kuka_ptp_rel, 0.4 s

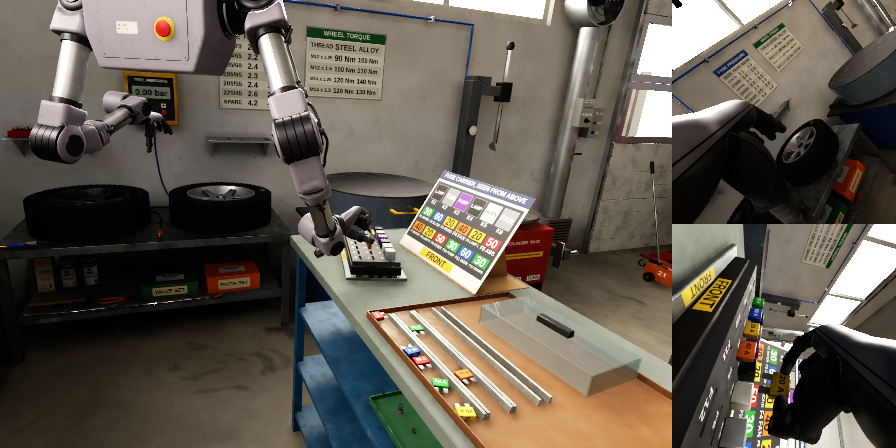R joints -39 24 71 -117 -54 102, 210 -514 113, 30 -89 -35, 93 18 33, 14, tips 16 26 108, 22 65 110, 5 45 63, -12 43 55, -28 40 50. L joints -25 5 135 0 -45 -2, 408 288 310, 47 8 -88, -88 10 -46, 96, tips 15 12 123, 26 -105 124, 5 -106 125, -16 -106 122, -40 -102 103. Torso joints 714. Base. Camera -1001 -590 508, 94 15 -29, 18 -98 5

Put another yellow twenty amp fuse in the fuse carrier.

R: PTP_REL {A1 3.48, A2 -1.37, A3 -6.61, A4 -4.28, A5 -1.33, A6 4.16}
R: GRIP(0.0)
R: SET_thumb({thumb_x -1.2, thumb_y -7.0, thumb_z 3.0})
R: SET_index({index_x 0.0, index_y 7.0, index_z 3.9})
R: SET_middle({middle_x 0.0, middle_y 0.0, middle_z -1.1})
R: SET_ring({ring_x 0.1, ring_y 1.1, ring_z 0.0})
